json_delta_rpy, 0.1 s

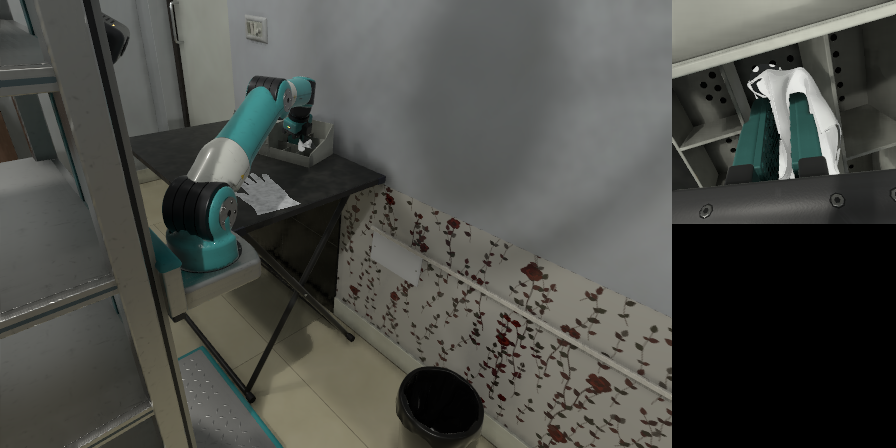R 768 316 784, 11 31 -94, 95 24 19, 12. Camera -41 -744 1251, 60 62 -51, 74 -67 5

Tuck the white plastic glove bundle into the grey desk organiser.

{"arm": {"position": {"x": 0.0, "y": 0.0, "z": 7.5}, "rotation": {"roll": -0.1, "pitch": -0.3, "yaw": 0.2}, "grip": 0.23}}
